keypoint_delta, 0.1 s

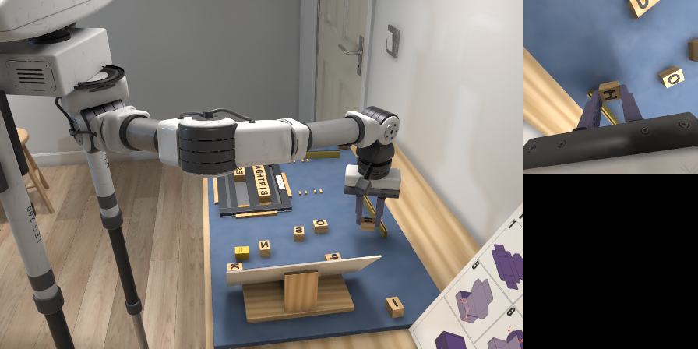R 219 613 851, 0 100 0, -98 0 21, 29. Base. Camera 677, -1 50 86, 100 3 0

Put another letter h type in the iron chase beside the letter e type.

R478487518495500511504500486 B500500500
